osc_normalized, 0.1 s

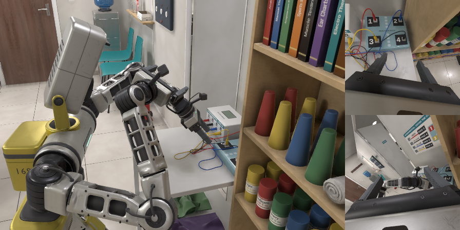R 370 42 1301, 49 87 -7, 77 -47 -42, 110. L 526 190 1016, 64 -4 -76, -7 -100 0, 80. Base. Camera 347 -863 1635, 3 89 -45, 100 -4 1

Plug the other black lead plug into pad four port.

[0.000, 0.000, 0.000, 0.000, 0.000, 0.000, -1.00, -0.010, 0.003, 0.008, 0.000, 0.009, -0.002, -0.45, 0.000, 0.000, 0.000]
